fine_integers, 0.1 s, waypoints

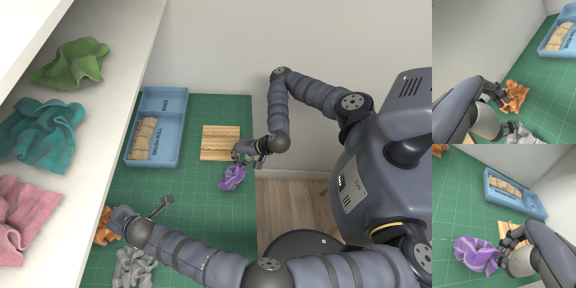R 398 -227 900, 7 -4 -100, 86 -51 8, 0, tips 15 40 123, 23 55 124, 6 56 125, -10 43 56, -22 42 51. L 726 69 983, 4 -16 -99, -82 57 -12, 30, tips 15 -24 125, 24 -69 125, 6 -69 125, -10 -41 66, -22 -39 60. Base. Camera 463 447 1840, 3 -63 -78, -100 -4 0
39832,-22689,90007,26716,15228,598,27,1545,4032,12320,2313,5538,12443,636,5579,12455,-1005,4262,5569,-2184,4161,5090,72648,6873,98343,14262,-27469,2469,3001,1509,-2384,12458,2373,-6879,12521,600,-6892,12518,-1012,-4053,6581,-2153,-3930,5967,0,0,0

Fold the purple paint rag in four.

39994,-22568,90439,26617,15326,667,0,1549,4651,12112,2261,5247,12340,616,5296,12340,-1055,4239,5575,-2145,4159,5093,72643,6891,98401,14262,-27465,2472,3086,1485,-2363,12459,2371,-6824,12522,597,-6899,12515,-1014,-4057,6598,-2080,-3947,5907,21,0,0
